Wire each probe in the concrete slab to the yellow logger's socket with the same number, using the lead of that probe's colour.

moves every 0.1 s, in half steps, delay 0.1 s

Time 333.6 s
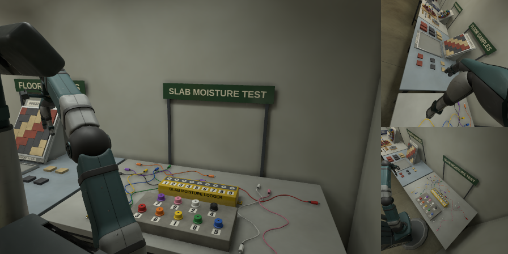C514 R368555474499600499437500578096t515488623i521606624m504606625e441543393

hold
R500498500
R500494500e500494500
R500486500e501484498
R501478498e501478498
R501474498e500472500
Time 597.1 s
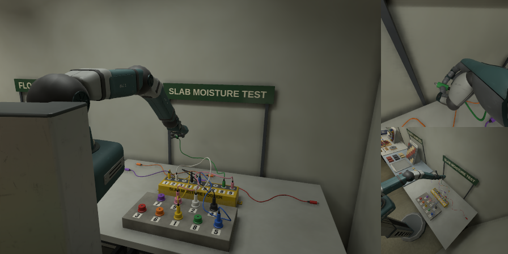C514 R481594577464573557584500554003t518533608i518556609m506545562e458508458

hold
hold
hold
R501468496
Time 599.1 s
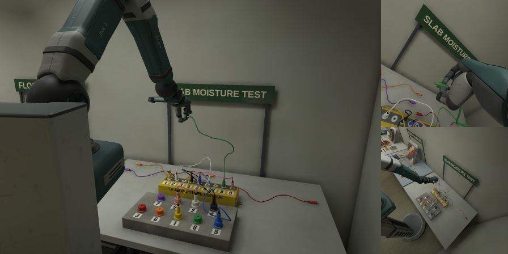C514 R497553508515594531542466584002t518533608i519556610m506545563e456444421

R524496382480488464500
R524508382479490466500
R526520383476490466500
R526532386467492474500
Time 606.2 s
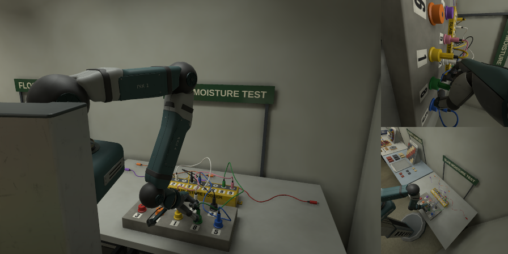C514 R511625445575566502502495600018t517524607i517571607m506544570e495505437

hold
R494496501500498500500i500499500m500500501
R474480507500492500500m500500501
R455458515500488500500
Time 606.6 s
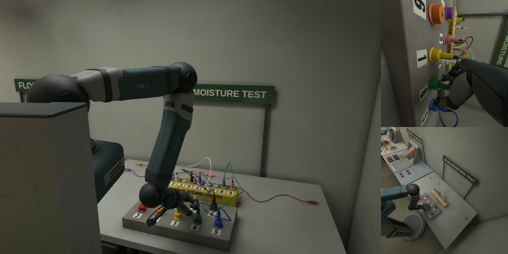C514 R510625445575566502501495600016t517525607i517569607m506544573e494505437

R464432520500490503500
R486412522499496507500
R512398530500504513500
R532390543502508517500t500504500i500496500
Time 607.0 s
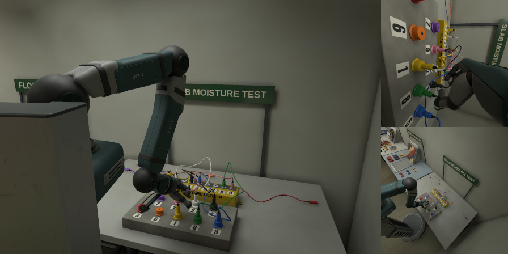C514 R503611449573568507495496600016t517525607i517569608m506544574e488490439

R543394559502510520500t500506498i501494498m500500499
R553404572504512521500t500504500i500497500m499500500
R563422585506514522500t500506497i501494497m500500499
R570440593504516524500t500500501i500500501m500500501
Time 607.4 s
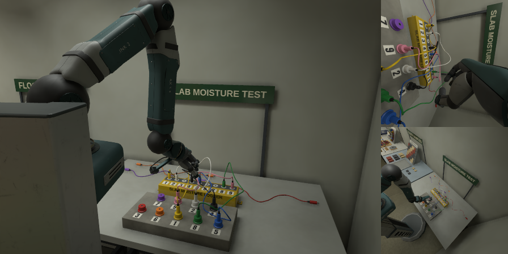C514 R512590461563577503503494600009t517530606i518564607m506543574e478460427

R573460601504516524500t501503498i501494498m500500499
R575478605504516524500t500497502i499502502m500500501
R575496605503516522500t500498501
R575510605503516522500
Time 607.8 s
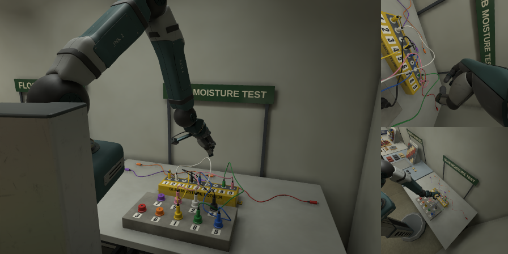C514 R527580482549587499516492598005t518532605i518561606m506543573e475456424

R575524605504516521500
R574534604502516520500i500501500
R571544601504516518500
R567550596504516518500
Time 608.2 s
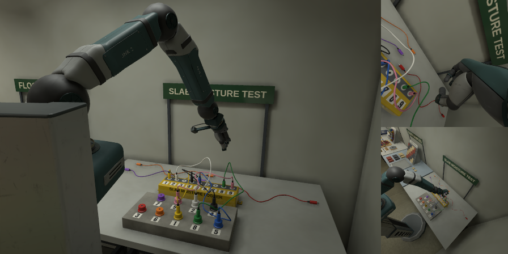C514 R543584505534594495529495596009t517530606i518564608m506543574e482470433

R560552585502514517500
R552552574502512514500
R538552555501510511500
R524548537501508508500
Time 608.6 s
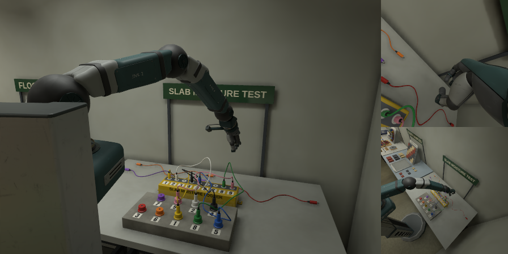C514 R555594523520598492540499592009t517530606i518565608m506543574e488497441

R512530517
R502512504
hold
R498502499500500500500
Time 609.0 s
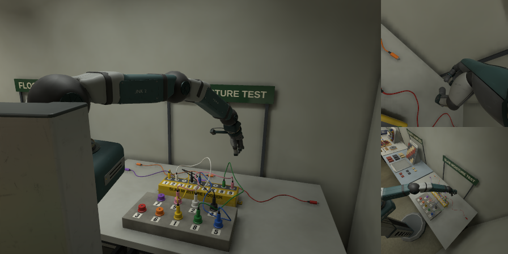C514 R559600528516598492544500590009t517530606i518565608m506543574e489512442

R500502500
hold
R500502500
R500508500
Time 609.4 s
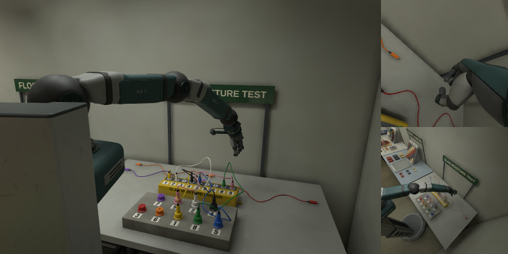C514 R559601528516598492544500590009t517530606i518565608m506543574e489512442

R500520500e500520500
R500532500e500532500
R500546500e500544500
R500548500e500548500
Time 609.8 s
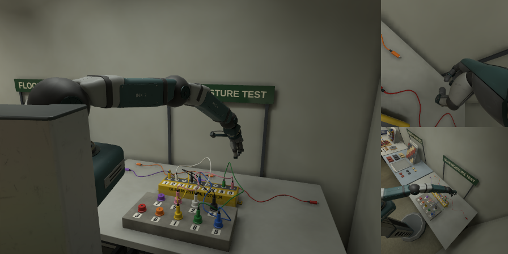C514 R559606528516598492544500590009t517530606i518565608m506543574e489519442

R500546500e500546500
R500542500e500542500
R500540500e500540500
R500540500e500540500
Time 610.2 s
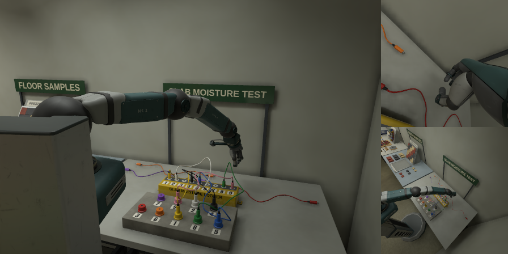C514 R559615528516598492544500590009t517530606i518565608m506543574e489527442

R500540500e500540500
R500540500e500538500
R500540500e500540500
R500540500e500540500
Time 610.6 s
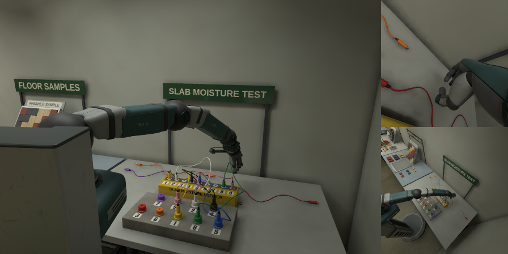C514 R559624528516598492544500590009t517530606i518565608m506543574e489535442

R500538500e500538500
R500536500e500536500
R500532500e500530500
R500522500e499522502
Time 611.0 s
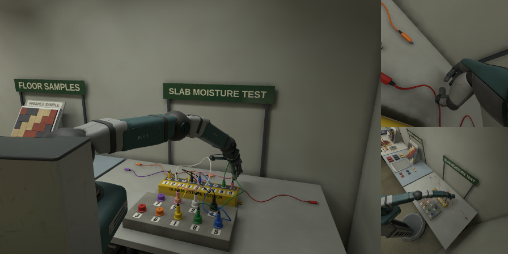C514 R559633528516598492544500590009t517530606i518565608m506543574e489546442

hold
hold
hold
hold
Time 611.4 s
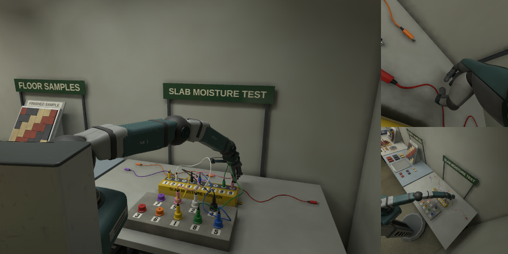C514 R559635528516598492544500590009t517530606i518565608m506543574e489547442

hold
R498518499
R498536499
R499542502
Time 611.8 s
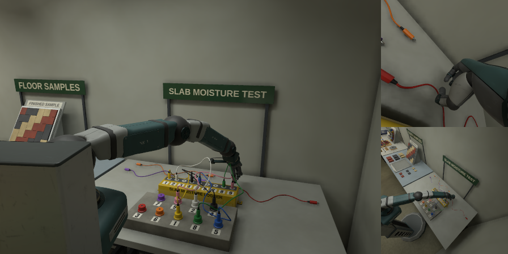C514 R558636528516598492544500590009t517530606i518565608m506543574e489548442

R499538502
R500528500
R500520500
hold
